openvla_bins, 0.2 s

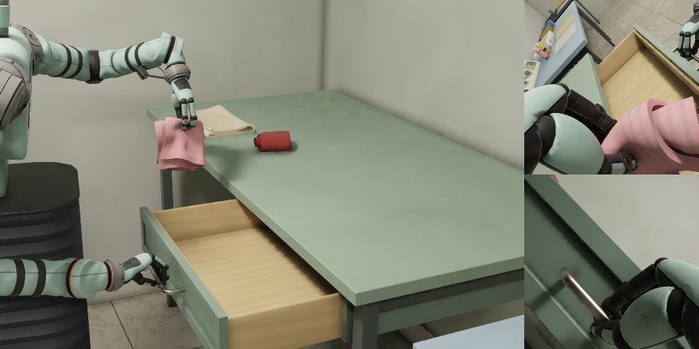R -221 231 1567, 51 59 62, 60 -76 23, 0, tips 14 33 104, 17 44 105, 3 41 103. L -192 -122 1794, 2 96 29, -51 -24 83, 8, tips 14 -26 104, 18 -47 105, 3 -47 104. Base. Camera 1445, 0 -94 -33

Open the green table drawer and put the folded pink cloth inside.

105 131 118 128 128 128 0 128 128 128 128 128 128 128 128 128 128 128 128 128 128 128 0 128 128 128 128 128 128 128 128 128 128 128 128
